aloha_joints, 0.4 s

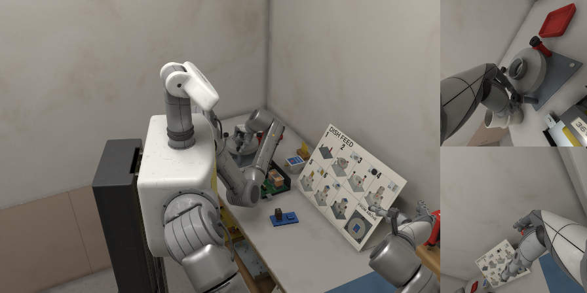R joints 29 42 -5 110 -97 57 -116, 578 -106 436, -7 97 -24, 99 4 -12, 104, tips 9 -10 133, 25 112 135, 7 113 135, -11 113 131. L joints 20 9 65 97 -52 -93 26, 238 695 94, -33 -9 -94, 26 -96 0, 10, tips 16 -32 134, 17 -69 135, 7 -48 68, -11 -46 60. Torso joints 811. Base. Camera 145 -897 1165, 0 83 -55, 100 -3 -4
[0.357, 0.151, 1.130, 1.693, -0.902, -1.619, 0.449, 0.10, 0.016, -0.032, 0.134, 0.017, -0.069, 0.135, 0.007, -0.048, 0.068, -0.011, -0.046, 0.060, 0.513, 0.727, -0.086, 1.927, -1.689, 0.996, -2.019, 1.00, 0.009, -0.010, 0.133, 0.025, 0.112, 0.135, 0.007, 0.113, 0.135, -0.011, 0.113, 0.131, 0.811, 0.000, 0.000, 0.000]

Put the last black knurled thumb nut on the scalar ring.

[0.362, 0.150, 1.137, 1.696, -0.908, -1.620, 0.472, 0.12, 0.016, -0.031, 0.134, 0.017, -0.070, 0.136, 0.007, -0.048, 0.068, -0.011, -0.046, 0.061, 0.512, 0.727, -0.086, 1.927, -1.689, 0.996, -2.019, 1.00, 0.009, -0.010, 0.133, 0.025, 0.112, 0.135, 0.007, 0.113, 0.135, -0.011, 0.113, 0.131, 0.811, 0.000, 0.000, 0.000]
